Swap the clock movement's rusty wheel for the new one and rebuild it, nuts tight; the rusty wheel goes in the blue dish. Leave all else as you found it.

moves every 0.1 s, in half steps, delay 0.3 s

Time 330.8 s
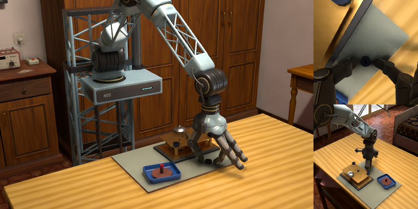C521 R546671559500600500590500457033t500471676i530618663m500527678r470622660e482532625

Rt500503500m500496500r500503497
R500502500500498500500t500505500m500495500
Rm500495500
R500502498500496500500t500505500m500495500
Rt500506500m500495500
R500502498500496498500m500495500
R500502498500496498500t500506500m500499500
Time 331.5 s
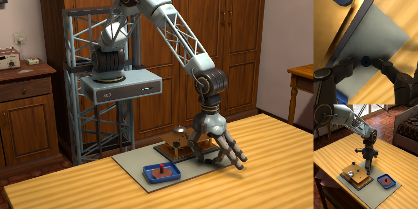C521 R546671559500600500591500458027t500473676i530619662m500523678r470621660e482532625

Rt500503498i500505495m500496498
R502504498498496500500t500506498i500503497m500491497r500501499
Rt500508497i500498501m500487495r500496503
Ri500495504r500493505
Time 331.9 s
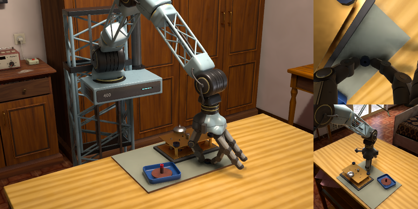C521 R546670559500600501592501460022t500475677i530619662m500520679r470621660e481533625

Rt500509497i500495504r500493505
Ri500497502m500490497r500496503
R500500500i500497502r500499500
R500484500r500501499
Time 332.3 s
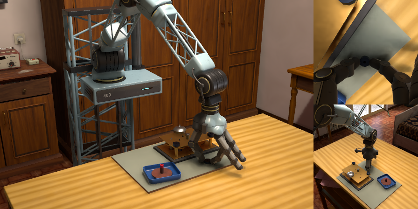C521 R546671559499600500592501461020t500475676i530613667m500518677r470614666e482533625

R500462500t500509497i500497502r500501499
R498430502500492498500
R494410509500480500500
R484406524500450500500
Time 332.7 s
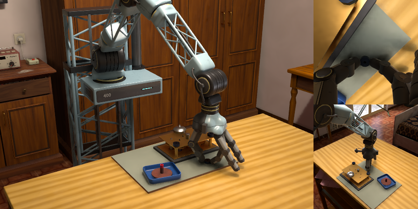C521 R546670559499600500592500461019t500476676i530609669m500518678r470605672e481532625

R475418540500422500500
R467446549500404500500
R467468551500400500500
R466486553500398500500
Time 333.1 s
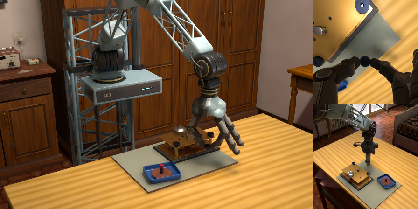C521 R545654561500600500597500476019t500476676i530607671m500519678r470603673e475525631

R467492551500396500500
R464496553500396500500
R466498553500396500500
R466500553500396500500
